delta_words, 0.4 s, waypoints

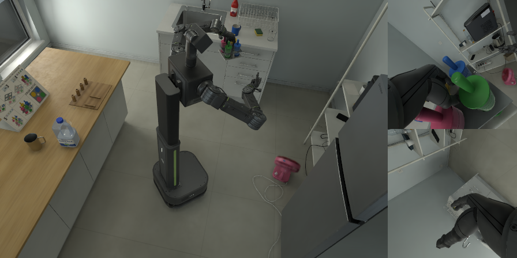R 524 1244 1536, 32 -52 79, 39 83 39, 75, tips 12 -5 104, 20 83 105, 5 83 105, -8 34 55, -18 33 50. L 322 1130 1736, 18 98 5, -95 19 -25, 10, tips 14 -23 105, 13 -55 105, 5 -38 53, -9 -36 47, -18 -35 43. Base. Camera 1611, 4 77 64, 100 -5 0

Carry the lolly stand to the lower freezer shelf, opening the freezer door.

R left 1 tipaway 0 open 1t500501500i500500500r500500500l500500500 L left 1 up 2 near 1 tipaway 0 close 10t501487496i501511497m500500501r500500500l501501501 B516494472
